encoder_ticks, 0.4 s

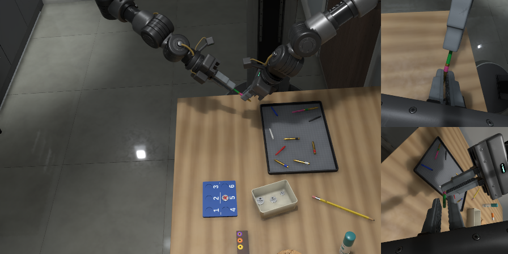R joints 77 45 -87 108 -35 8 -5, 535 -86 147, 14 81 -57, 34 50 79, 13. L joints 103 11 -124 89 -23 24 -101, 544 -33 121, -10 -57 -82, -98 17 0, 6. Torso joints 690. Camera 1509 87 1106, -62 -21 -75, -20 97 -10
2923,2558,1060,3275,1651,2138,1996,13,3218,2173,639,3055,1782,2320,901,6,690

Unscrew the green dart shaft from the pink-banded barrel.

2890,2553,1120,3275,1603,2126,2575,13,3219,2174,639,3056,1781,2321,901,0,689
